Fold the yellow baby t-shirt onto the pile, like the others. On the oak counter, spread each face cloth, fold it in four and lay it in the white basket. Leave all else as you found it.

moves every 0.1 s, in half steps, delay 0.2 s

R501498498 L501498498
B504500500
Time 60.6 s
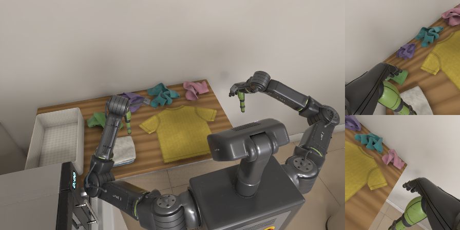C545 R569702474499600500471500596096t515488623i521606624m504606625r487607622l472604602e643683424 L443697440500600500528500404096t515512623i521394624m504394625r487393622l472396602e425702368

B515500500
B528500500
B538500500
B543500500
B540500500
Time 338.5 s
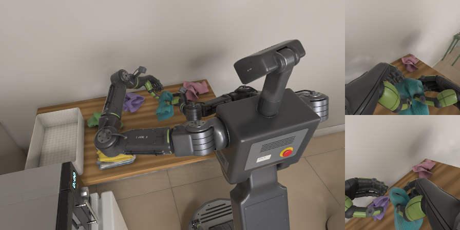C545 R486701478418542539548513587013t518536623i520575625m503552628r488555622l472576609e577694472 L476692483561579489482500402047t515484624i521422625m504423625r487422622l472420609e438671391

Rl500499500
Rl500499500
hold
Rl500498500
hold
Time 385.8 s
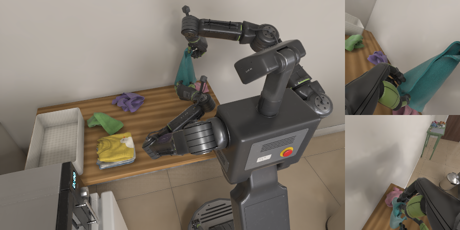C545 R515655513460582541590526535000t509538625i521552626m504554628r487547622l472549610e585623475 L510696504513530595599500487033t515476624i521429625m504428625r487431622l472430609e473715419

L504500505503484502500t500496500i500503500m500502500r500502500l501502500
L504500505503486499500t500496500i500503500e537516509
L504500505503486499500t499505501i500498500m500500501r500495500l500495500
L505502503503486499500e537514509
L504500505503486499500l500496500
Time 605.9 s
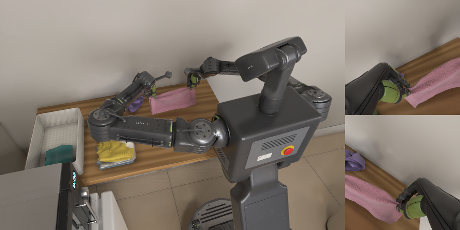C545 R515700504481598504469491595002t515537624i523553626m504555625r488548622l473549610e606673491 L468700490512598513530509405001t519465626i526450626m504447625r488453622l472451610e438648390

hold
hold
hold
hold
hold
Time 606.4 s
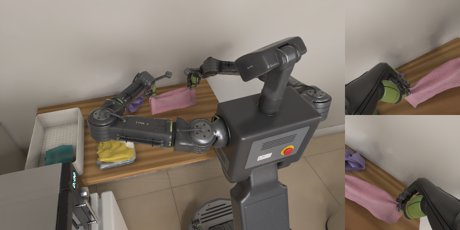C545 R515700504481598504469491595002t515537624i523553626m504555625r488548622l473549610e606673491 L468701490512598513530509405001t519465626i526450626m504448625r488453622l472451610e438648390

hold
hold
hold
hold
hold
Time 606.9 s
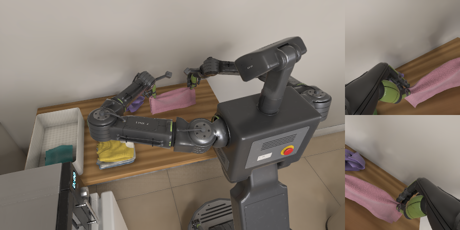C545 R515700504481598504469491595002t515537624i523553626m504555625r488548622l473549610e606673491 L468701490512598513530509405001t519465626i526450626m504448625r488453622l472451610e438648390

hold
hold
hold
hold
hold
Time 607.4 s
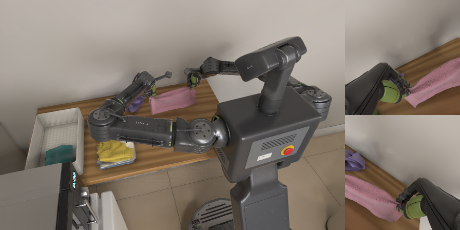C545 R515700504481598504469491595002t515537624i523553626m504555625r488548622l473549610e606673491 L468701490512598513530509405001t519465626i526450626m504448625r488453622l472451610e438648390

hold
hold
hold
hold
hold
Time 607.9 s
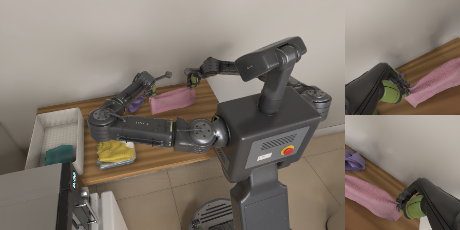C545 R515700504481598504469491595002t515537624i523553626m504555625r488548622l473549610e606673491 L468701490512598513530509405001t519465626i526450626m504448625r488453622l472451610e438648390

R501512506 L500512504
R500526512e501506498 L497526512502500501500
R500530512503500499500 L498530511
R503526507 L501526503502500501500
R506522494503500502500 L501522494504500500500
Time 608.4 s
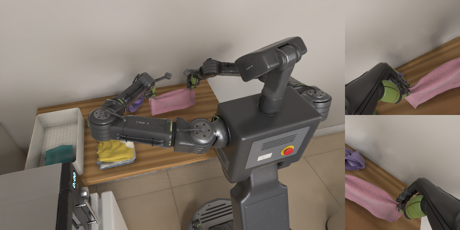C545 R514703505482598503469491595002t515537624i523553626m504555625r488548622l473549610e606674491 L467704491512598513530509405001t519465626i526450626m504447625r488453622l472451610e438648391

R507518485505500503500 L506516487506500501500
R509516477508500502500 L509514477508500502500
R513514471508500502500 L512514470508500502500
R513514468505500503500 L513514468505500503500
R512514470505500503500 L514514469505500503500
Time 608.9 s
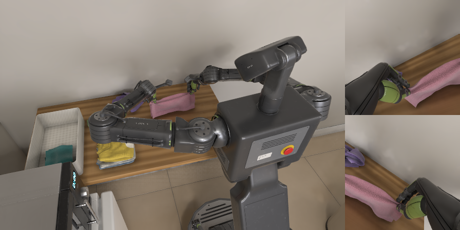C545 R515709504481598508469486594002t515537624i523553626m504555625r488548622l473549610e608678490 L468710490511598518530513406001t519465626i526450626m504447625r488453622l472451610e437651389

R511518471506500501500 L512516472506500501500
R510518473504500500500 L510516473506500501500
R510516473504500500500e499508497 L510518473505500503500
R511518474506500501500 L511518474505500503500
R510518476505500503500 L510518476504500500500
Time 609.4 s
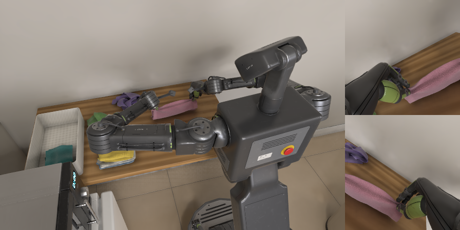C545 R517714496479597513470480593002t515538624i523553626m504555625r488548622l473549610e609683489 L470715482509597523530519407001t519465626i526450626m504447625r488453622l472451610e437655382

R511518474503500502500 L510518476504500500500
R511518474506500501500 L510518476505500503500
R510518476506500501500 L511518474505500503500
R510518476505500503500 L510518473506500501500
R510518473505500503500 L508518475506500501500
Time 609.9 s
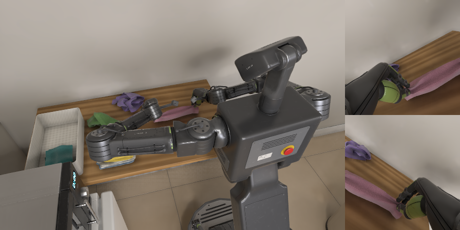C545 R520720490477596518470475592002t515538624i523553626m504555625r488548622l473549610e610687488 L472721475508596528530524408001t519465626i526450626m504447625r488453622l472451610e437658376

R511518474506500501500 L508516475506500501500
R510516473506500501500e494512494 L511516474508502502500
R510518473508500502500e494512494 L511516474507500504500
R511518474508500502500e494512494 L511518474507500504500
R511516474508500502500 L511516474508500502500
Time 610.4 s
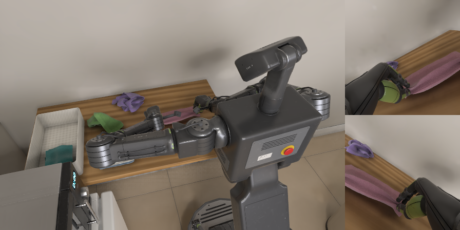C545 R522725483475594523471470591002t515538624i523553626m504555626r488548622l473549610e609691486 L474726469506594534529530409001t519464626i526450626m504447625r488453622l472451610e438660371

R511516474508500502500 L511516474508500502500
R511516474508500502500 L510516473508500502500
R510516473508500502500 L510516473508500502500
R510516473508500502500 L510516473508500502500
R508516475505498503500 L510516476506500501500
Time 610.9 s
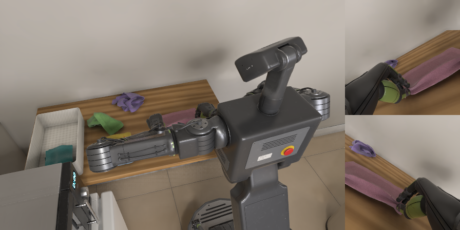C545 R524731477473591531471462588002t515538624i523553626m504555626r488548622l473549610e608695483 L477731462504592540528538412001t519464626i526450626m504447625r488453622l472451610e439661368

R508510484503500502500 L507508485503500502500
hold
hold
hold
hold
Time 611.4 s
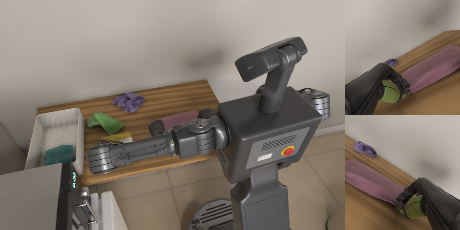C545 R525734472472589535472458586002t515538624i523553626m504555626r488548622l473549610e607699481 L478734457502590544528542414001t519464626i526450626m504447625r488453622l472451610e439662367

R504496498498500499500l499500500 L504496498498500499500t499476490
R503494495494500499500t501510496i498496498m500502499r499508501l498507501 L504496493496500500500t498487495i495505498m500497499r499491501l498493501
R504494493494500499500t500489500i499513500m500516500r499525502l497523502 L504494493494500499500t496508499i496486501m500484500r498475502l497477502
R504496493494500499500t500474500i500525500m500521500r499534501l499532500 L504494493492500498500t497524500i497473501m500473501r499466501l500469500
R504496493494500499500t501471500i499524499r501522499l502526499 L504494493494500499500t499528500i500469499m500478500r501478499
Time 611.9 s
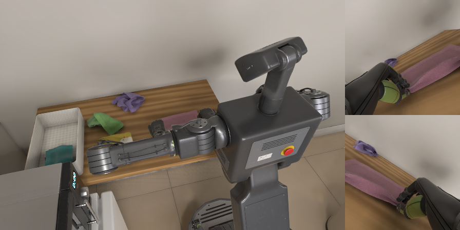C545 R525733471472591532472460587003t514538624i522555627m504558625r487553623l471553610e607699481 L478734456503591542528540413002t517463625i524448626m504445625r487447623l471446610e439662366

R504494493494500499500t500482500i499518499m500514500e498492503 L504494493494500499500t500519499i499480498m500485499l502488498
R505494496495500497500i499508499r501505498l502506499 L503494495494500499500t500507499m500494499r501495498l502493499
R503494495495500497500t500499500 L505494496494500499500t500501500i499498500r500496499l501496499
R504496493492500498500l500501499 L506494494494500499500
R504494493492500498500 L504494493495500497500
